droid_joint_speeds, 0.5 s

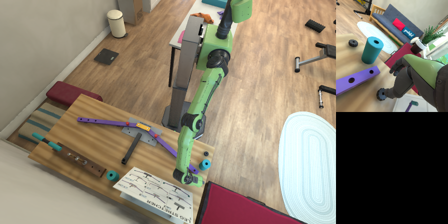R joints -54 71 34 58 68, 115 -706 64, 0 0 -100, 100 6 0, 48, tips 15 15 124, 23 78 125, 6 78 125, -10 40 66. Torso joints 724. Base. Camera -76 -860 1139, -7 48 -88, 97 24 5

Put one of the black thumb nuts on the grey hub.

[0.04, -0.07, -0.03, -0.07, 0.06, 0.50, 0.000, 0.000, 0.000, 0.000, 0.000, 0.000, 0.000, 0.000, 0.000, 0.000, 0.000, 0.000, -0.005, 0.000, 0.000, 0.000]
